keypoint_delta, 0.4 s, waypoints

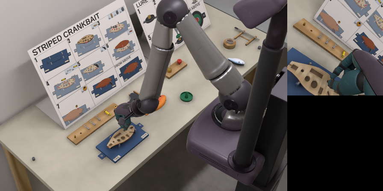R -69 1350 1150, 1 100 0, -72 0 69, 0, tips 15 38 125, 16 54 126, 7 44 67, -10 41 59, -21 40 54. Base. Camera 1408, 0 71 70, 100 -1 0

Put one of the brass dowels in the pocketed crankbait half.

R499504500501500499501501499t501505499i501495498m500500500r500500500l500500500
